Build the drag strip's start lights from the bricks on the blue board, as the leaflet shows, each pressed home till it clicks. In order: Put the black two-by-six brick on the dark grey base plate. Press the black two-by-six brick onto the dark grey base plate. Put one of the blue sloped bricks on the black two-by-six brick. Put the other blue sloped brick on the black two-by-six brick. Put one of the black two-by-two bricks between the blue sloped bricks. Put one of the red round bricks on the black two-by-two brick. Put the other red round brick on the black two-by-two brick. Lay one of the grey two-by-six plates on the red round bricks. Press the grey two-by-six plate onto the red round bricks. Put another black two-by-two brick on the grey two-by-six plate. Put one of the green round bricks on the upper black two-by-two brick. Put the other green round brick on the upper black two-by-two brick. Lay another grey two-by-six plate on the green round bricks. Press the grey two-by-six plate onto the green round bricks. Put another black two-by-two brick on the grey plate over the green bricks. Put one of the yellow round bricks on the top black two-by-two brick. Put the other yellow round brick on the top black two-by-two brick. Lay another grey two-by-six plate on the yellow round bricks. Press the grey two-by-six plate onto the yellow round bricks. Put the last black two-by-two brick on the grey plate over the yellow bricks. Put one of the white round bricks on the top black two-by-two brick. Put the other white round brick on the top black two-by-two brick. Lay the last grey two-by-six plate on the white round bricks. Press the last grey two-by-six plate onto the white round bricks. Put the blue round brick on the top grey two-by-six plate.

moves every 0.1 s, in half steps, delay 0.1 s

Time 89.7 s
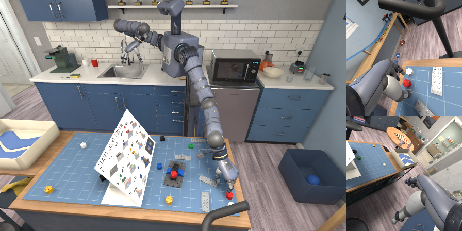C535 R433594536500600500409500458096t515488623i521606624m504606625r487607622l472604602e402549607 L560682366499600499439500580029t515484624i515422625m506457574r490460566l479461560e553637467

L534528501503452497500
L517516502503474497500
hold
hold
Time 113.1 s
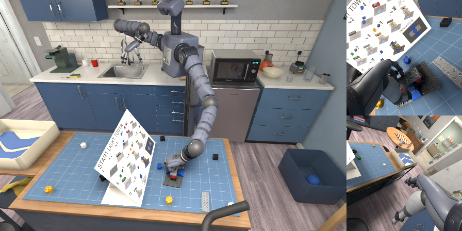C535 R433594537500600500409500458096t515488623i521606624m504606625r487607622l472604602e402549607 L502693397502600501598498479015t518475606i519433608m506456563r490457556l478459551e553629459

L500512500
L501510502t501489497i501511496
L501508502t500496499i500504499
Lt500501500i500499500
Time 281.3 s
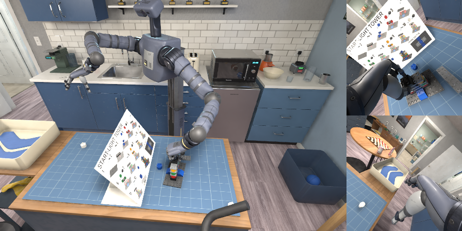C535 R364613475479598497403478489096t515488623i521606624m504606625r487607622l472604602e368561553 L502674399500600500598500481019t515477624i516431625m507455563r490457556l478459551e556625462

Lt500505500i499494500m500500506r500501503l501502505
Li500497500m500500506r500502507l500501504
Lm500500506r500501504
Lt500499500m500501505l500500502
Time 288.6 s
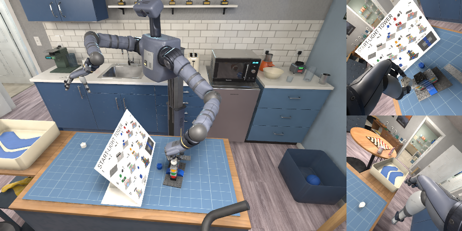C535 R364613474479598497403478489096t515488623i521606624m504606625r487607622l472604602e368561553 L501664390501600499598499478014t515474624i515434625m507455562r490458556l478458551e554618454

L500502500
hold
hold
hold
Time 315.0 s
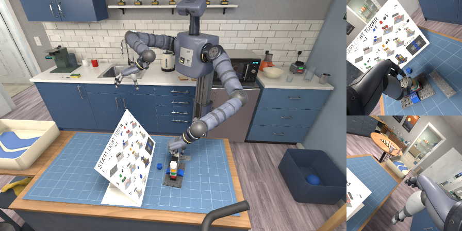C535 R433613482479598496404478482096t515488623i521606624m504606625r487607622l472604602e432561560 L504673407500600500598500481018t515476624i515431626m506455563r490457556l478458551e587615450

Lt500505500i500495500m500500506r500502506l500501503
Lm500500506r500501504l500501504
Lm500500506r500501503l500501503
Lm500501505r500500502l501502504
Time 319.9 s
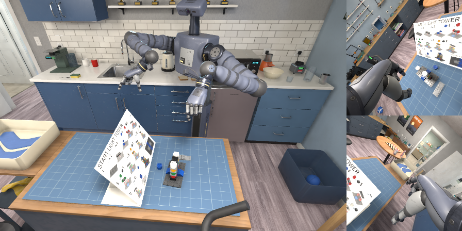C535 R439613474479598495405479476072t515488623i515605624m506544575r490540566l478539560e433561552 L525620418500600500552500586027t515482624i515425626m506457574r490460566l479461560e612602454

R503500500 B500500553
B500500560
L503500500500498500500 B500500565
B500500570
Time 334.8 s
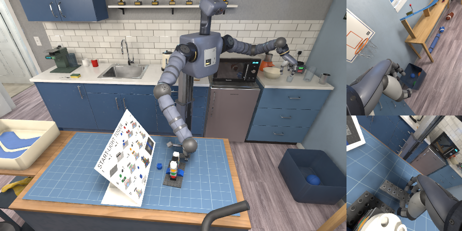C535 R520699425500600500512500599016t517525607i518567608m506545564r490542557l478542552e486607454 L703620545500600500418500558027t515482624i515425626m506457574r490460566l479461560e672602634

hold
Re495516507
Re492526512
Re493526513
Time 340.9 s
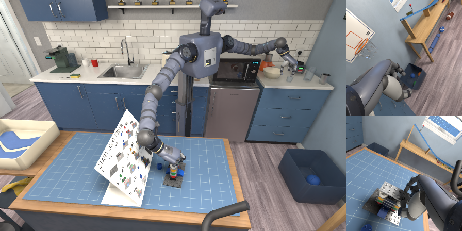C535 R502671392509598519598495480016t516525607i518567609m506545562r490543556l478542551e475612462 L703620545500600500418500558027t515482624i515425626m506457574r490460566l479461560e672602634

R498510504
R498506501t500505498
R499506498i502491496
Rt501506498i502489495
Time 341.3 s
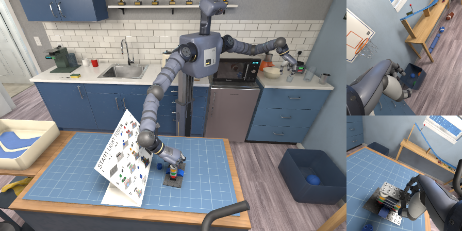C535 R502672392508598518598495480016t515526606i517568609m506545562r490543556l478542551e476613461 L703620546500600500418500558027t515482624i515425626m506457574r490460566l479461560e672602634

Rt501508497i502488494
Rt500510496i501486493
Rt500512495i502485492
Ri503484492
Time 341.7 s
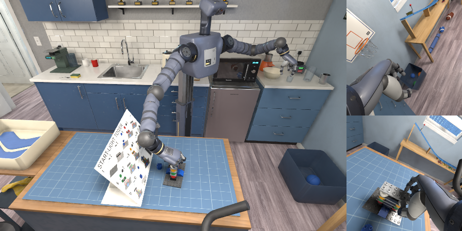C535 R502673392508598518598495480016t516526606i517568608m506545562r490543556l478542551e476613461 L703620546500600500418500558027t515482624i515425626m506457574r490460566l479461560e672602634

Ri503484492
hold
hold
R499500498
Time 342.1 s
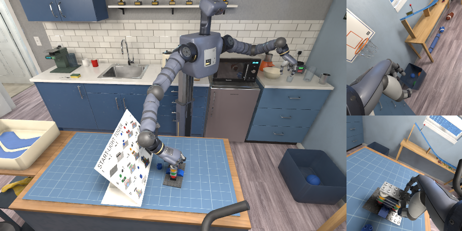C535 R502673392508598518598495480016t516526606i517568608m506545562r490543556l478542551e476613461 L703620546500600500418500558027t515482624i515425626m506457574r490460566l479461560e672602634

R497498500
R496496501499502498500t501511496i503486493
R494496502499504498500t500506497i502490495
R495502504t500504498i501491496
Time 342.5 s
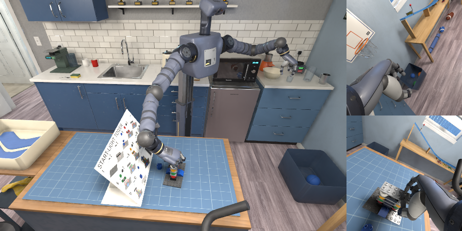C535 R502672392509598518598495479016t516525607i518567608m506545562r490543556l478542551e475613462 L703620545500600500418500558027t515482624i515425626m506457574r490460566l479461560e672602634

R498506501
R500506500
hold
Rt500506497i502490496
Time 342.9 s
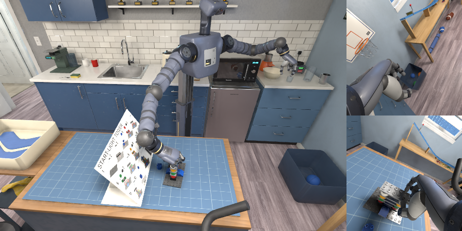C535 R501673392509598517597495478016t516525607i517567608m506545562r490543556l478542551e475613462 L703620545500600500418500558027t515482624i515425626m506457574r490460566l479461560e672602634

Rt500508497i502489495
Rt501510496i503487494
Rt501512495i503486493
Rt501513494i503484492
R501504502502500499500
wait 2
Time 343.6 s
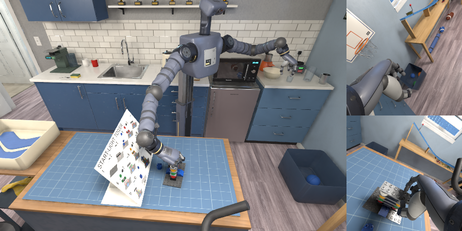C535 R501673392510598518597495478016t517525607i519567608m506545562r490543556l478542551e475613462 L703620545500600500418500558027t515482624i515425626m506457574r490460566l479461560e672602634

R501506502
R501510502
R501512502
R500516500
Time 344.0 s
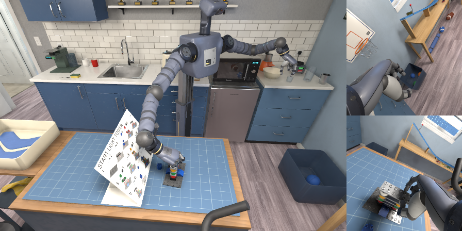C535 R501673392510598518597494478016t517525607i519567608m506545562r490543556l478542551e475613462 L703620546500600500418500558027t515482624i515425626m506457574r490460566l479461560e672602634

R501512502
R501508502t500510496i501488495
R501506502t500503499i500496499
Rt500499500i500501500
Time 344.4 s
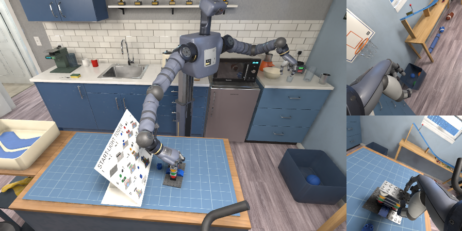C535 R501673392510598518597494478016t517525607i519567608m506545562r490543556l478542551e476613461 L703620545500600500418500558027t515482624i515425626m506457574r490460566l479461560e672602634

Rt500498500i500502500
Rt500496500i500504500
Rt500495501i500505500
Rt499493500i499507500m500499505r500498503l500498504
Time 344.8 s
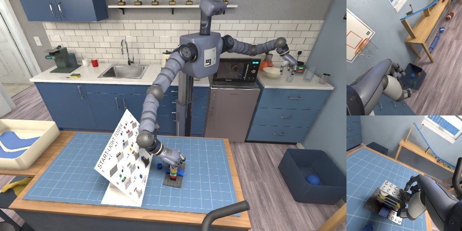C535 R502674392510598518597494478020t517522607i519570608m506545562r490543556l478542551e476614462 L703620545500600500418500558027t515482624i515425626m506457574r490460566l479461560e672602634

Rt499497500i498505500m500499506r500499503l500499503
Rm500501507r500498506l501498506
Ri499500500m500500506r500499503l501499503
R500496500t500496501i499504501m500500505r500500502l500500503
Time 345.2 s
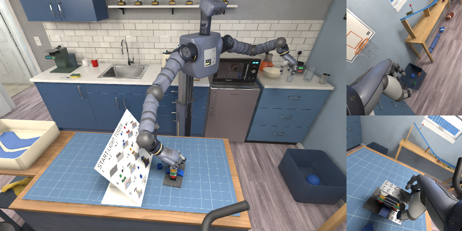C535 R501674392510598518597494478027t516518607i517576608m506545569r490541561l478540555e476614462 L703620545500600500418500558027t515482624i515425626m506457574r490460566l479461560e672602634

R500480500t499491509i498509511m500499504r500500502l500500502
R500462500t499490511i499508511
R500456500r500500502l501500502
R497460503498500501500i500503503r500500502
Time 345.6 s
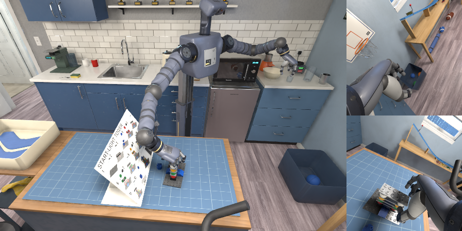C535 R502669392510598518597494478040t515509616i515584618m506544574r490541563l478539558e474612462 L703620545500600500418500558027t515482624i515425626m506457574r490460566l479461560e672602634

R491476518494500502500
R485492533489500506500t500500501l500499501
R481500541488502507500r500499501e424468549
R483500542488502504500e432464547
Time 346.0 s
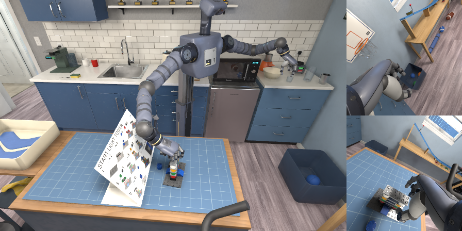C535 R499664396506599513598497478043t515508618i515587620m506544574r490541565l479539559e464609468 L703620545500600500418500558027t515482624i515425626m506457574r490460566l479461560e672602634

R484502541488500504500e447478546
R486504540489498506500e459500548
R485502538491500508500e467518552
R484502534491500505500t500498502i500501502e475526549
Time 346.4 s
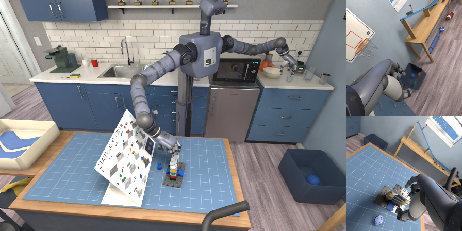C535 R496664405502600504598499479043t515508619i515587620m506544574r490540566l478539560e452605478 L703620545500600500418500558027t515482624i515425626m506457574r490460566l479461560e672602634

R488500520494500502500e487518528
R495500507498500501500
R499500498
hold
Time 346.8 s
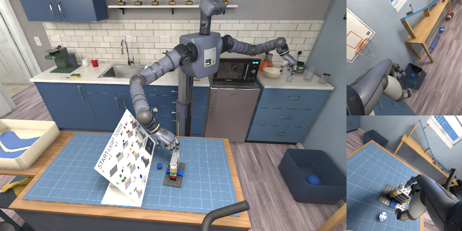C535 R494664408500600500598500478045t515505621i515588622m506544574r490540566l478539560e448608485 L703620545500600500418500558027t515482624i515425626m506457574r490460566l479461560e672602634

hold
hold
R498510501
R496522501
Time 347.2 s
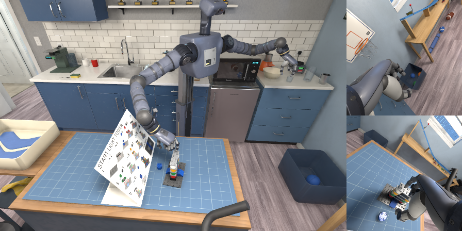C535 R494665408500600500598500478045t515505621i515588622m506544574r490540566l478539560e449608485 L703620545500600500418500558027t515482624i515425626m506457574r490460566l479461560e672602634

R496532498
R496536498
R492538499
R490544500
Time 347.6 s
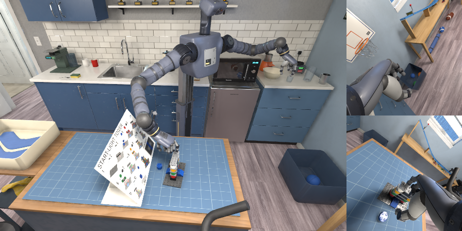C535 R494669408502600499598498479045t515505621i515588621m506544574r490540566l478539560e450610485 L703620546500600500418500558027t515482624i515425626m506457574r490460566l479461560e672602634

R489542499
R490538498
R494524499i499500502
R497510500i499499503
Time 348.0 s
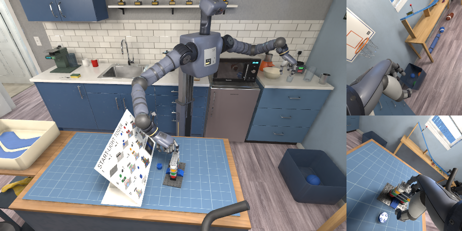C535 R493670408504600498598496479046t515505621i516589621m506544574r490540566l478539560e450612485 L703620547500600500418500558027t515482624i515425626m506457574r490460566l479461560e672602634

R500498500
R502490499
R500480500
R500472497e495478494
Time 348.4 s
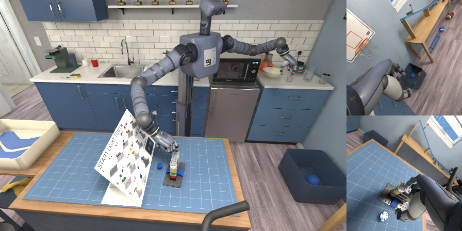C535 R494668408501600500598499478045t515506621i515588623m506544574r490540566l478539560e449611485 L703620545500600500418500558027t515482624i515425626m506457574r490460566l479461560e672602634

R496478480i500500499
R492490458
R489500445t498500501
R490506446
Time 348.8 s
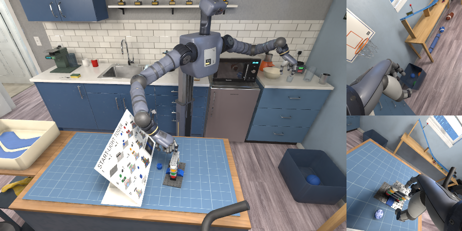C535 R492664402500600500598500478045t515506621i515588623m506544574r490540566l478539560e451606481 L703620546500600500418500558027t515482624i515425626m506457574r490460566l479461560e672602634

R494514467t499500500
R497522490
R497534503
R494540502
